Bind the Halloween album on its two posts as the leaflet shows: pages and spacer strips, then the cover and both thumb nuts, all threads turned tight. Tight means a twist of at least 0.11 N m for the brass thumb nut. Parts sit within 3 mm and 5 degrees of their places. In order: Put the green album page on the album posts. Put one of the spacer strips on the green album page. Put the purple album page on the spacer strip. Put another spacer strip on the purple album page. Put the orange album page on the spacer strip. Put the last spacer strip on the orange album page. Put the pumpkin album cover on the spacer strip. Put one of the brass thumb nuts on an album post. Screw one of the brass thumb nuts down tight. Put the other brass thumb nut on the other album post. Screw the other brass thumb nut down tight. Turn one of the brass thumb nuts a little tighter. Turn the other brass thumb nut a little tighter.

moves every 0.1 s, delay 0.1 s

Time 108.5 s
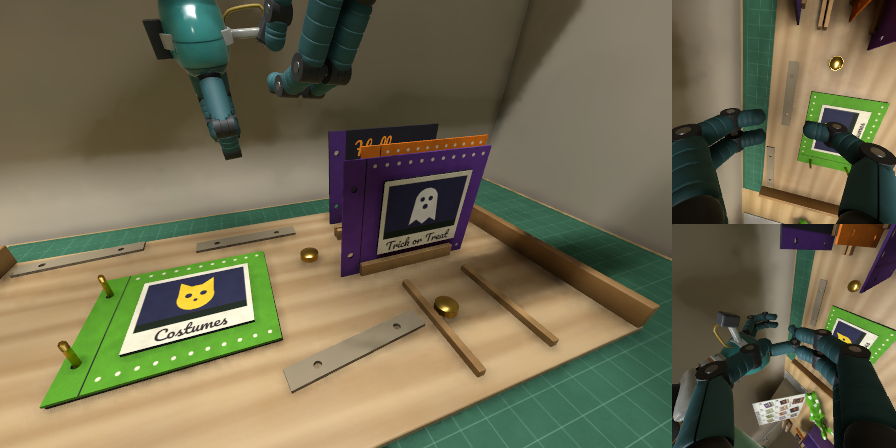C530 R490497321452564560531576443026t500478645i512521646m488521646e589467307 L467524339502598518542516411037t500530632i512475630m488475630e424479268 E481530

L506520505495495500500t500495497
L506520505495495500500
L506520504495495500500
L506520504495495500500
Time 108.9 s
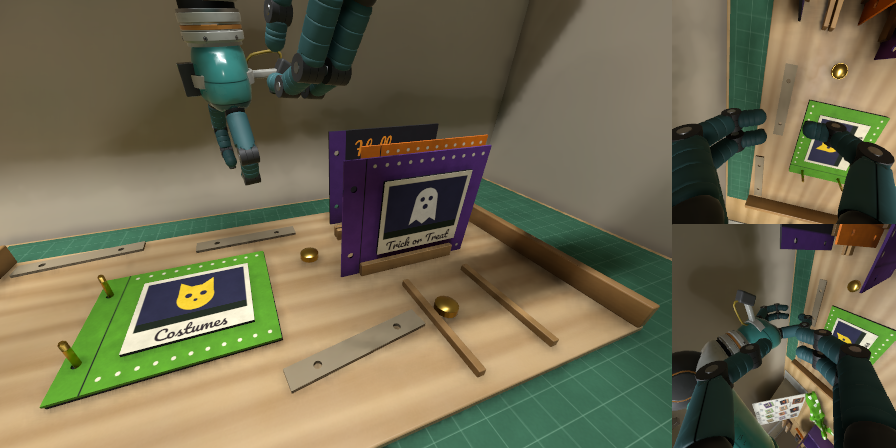C530 R490497321452564560531576443026t500478645i512521646m488521646e589467307 L470533340501599510549508413034t500527629i512475630m488475630e433481270 E481530

L507520505495495500500
L507520505495495500500
L505517504496496500500
L504513503497497500500
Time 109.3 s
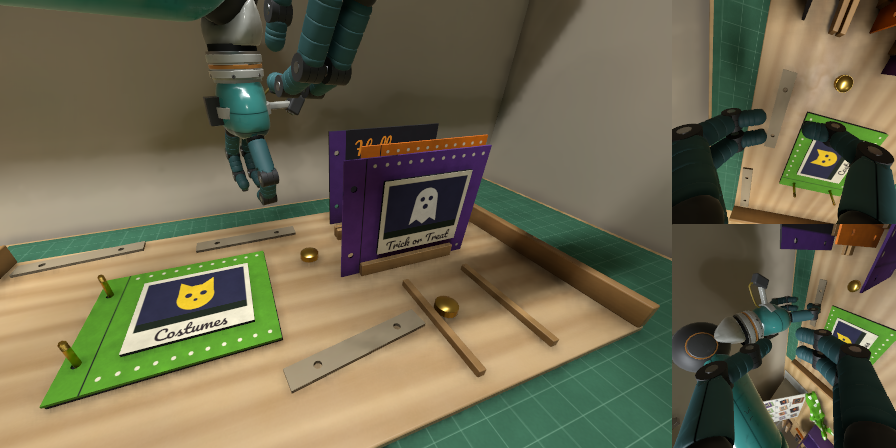C530 R490496321452564560531576443026t500478645i512521646m488521646e589467307 L472542342501600502556501417034t500526629i512475630m488475630e446481272 E481530

L502507502
hold
hold
hold
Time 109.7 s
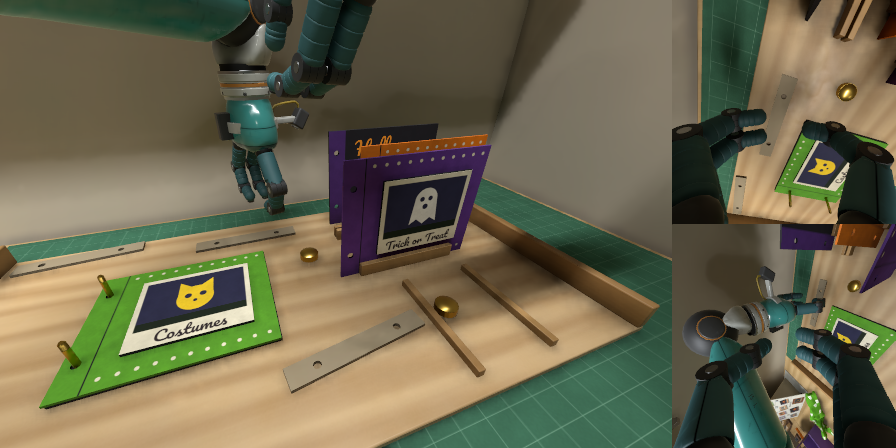C530 R490496321452564560531576443026t500478645i512521646m488521646e589467307 L473545343501600500557500418034t500526629i512475630m488475630e449481272 E481530

hold
hold
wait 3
L496493498504500501500
L492485495507500501500
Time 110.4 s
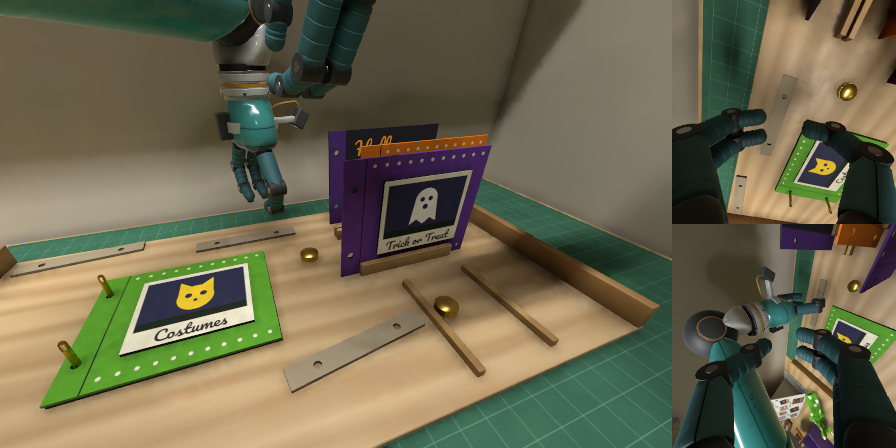C530 R490497321452564560531576443026t500478645i512521646m488521646e589467307 L473544343500600501557500418034t500526629i512475630m488475630e445481272 E481530

L487480492510500500500
L485476490513500500500e448507488
L484473489515500500500e451505485
L484471488515500500500e456501484
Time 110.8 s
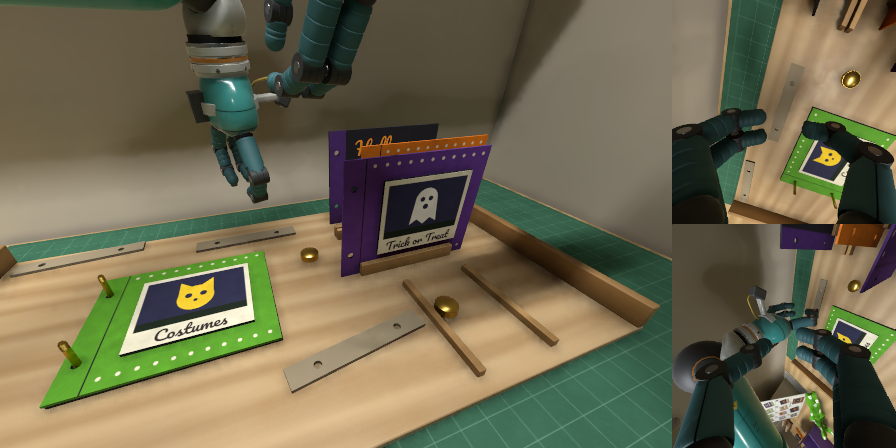C530 R490497321452564560531576443026t500478645i512521646m488521646e589468307 L467535340499598519557516420034t500526629i512475630m488475630e423484266 E481530

L483469488515500500500
L483471488515500500500
L483470489515500501500
L483472489515500501500
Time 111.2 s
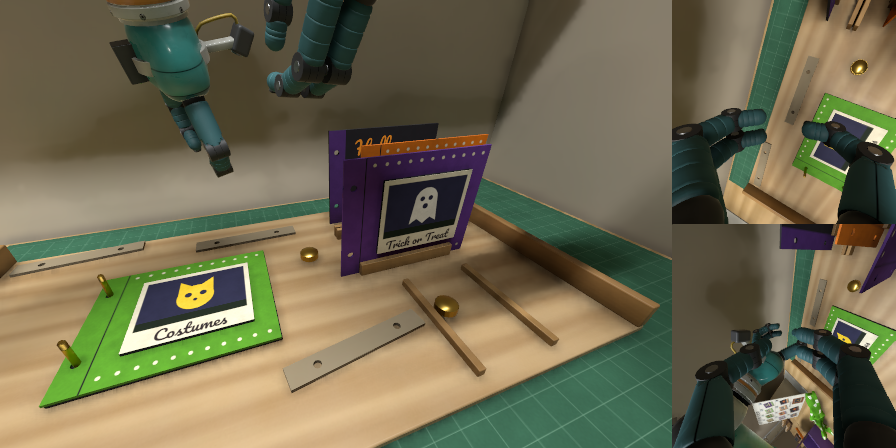C530 R490496321452564560531576443026t500478645i512521646m488521646e589467307 L459521335499591541558535426034t500526629i512475630m488475630e406482259 E481530

L483471489515500501500
L483471489515500500500
R489500496499499501500 L483471489515500500500e476499478
R471500491498496502500 L482471489516500501500
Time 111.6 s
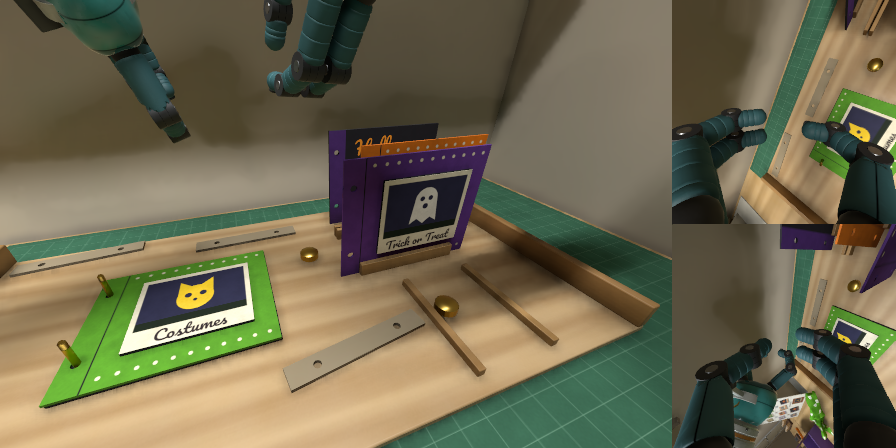C530 R489496320452564560531576443026t500478645i512521646m488521646e587468307 L452508330498579562557552437034t500526629i512475630m488475630e394481249 E481530

R459500488497495503500 L484475491514500501500
R456500487497495503500 L487480493511500500500
R468499490498496503500 L492486496507500500500
R487499495 L497495498
